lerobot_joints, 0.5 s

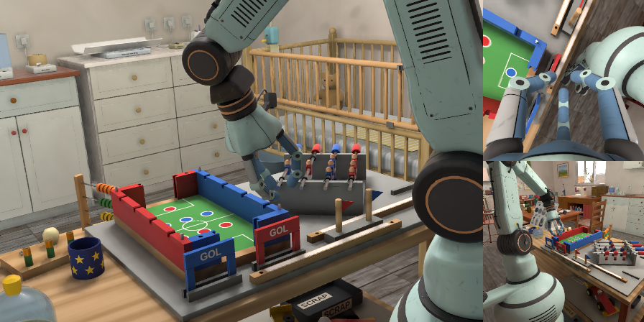R joints 59 0 125 -13 61 -147, 77 -298 166, -40 -1 -92, -8 100 2, 27, tips 0 -21 147, 19 11 147, -18 11 147. Torso joints 163. Base. Camera 519 505 489, -41 -87 -29, -89 44 -7
{"j1.pos": 58.7, "j2.pos": 0.5, "j3.pos": 124.7, "j4.pos": -12.5, "j5.pos": 61.5, "j6.pos": -146.8, "grip.pos": 19, "thumb_x.pos": 0.0, "thumb_y.pos": -21.3, "thumb_z.pos": 146.6, "index_x.pos": 18.7, "index_y.pos": 10.7, "index_z.pos": 146.5, "middle_x.pos": -18.4, "middle_y.pos": 10.7, "middle_z.pos": 146.5, "t1.pos": 162.9, "forward.pos": 0.0, "left.pos": 0.0, "turn_left.pos": 0.0}

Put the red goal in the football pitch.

{"j1.pos": 58.7, "j2.pos": 2.5, "j3.pos": 125.7, "j4.pos": -15.4, "j5.pos": 57.6, "j6.pos": -147.4, "grip.pos": 19, "thumb_x.pos": 0.0, "thumb_y.pos": -21.4, "thumb_z.pos": 146.8, "index_x.pos": 18.9, "index_y.pos": 10.9, "index_z.pos": 146.7, "middle_x.pos": -18.6, "middle_y.pos": 11.0, "middle_z.pos": 146.7, "t1.pos": 162.9, "forward.pos": 0.0, "left.pos": 0.0, "turn_left.pos": 0.0}
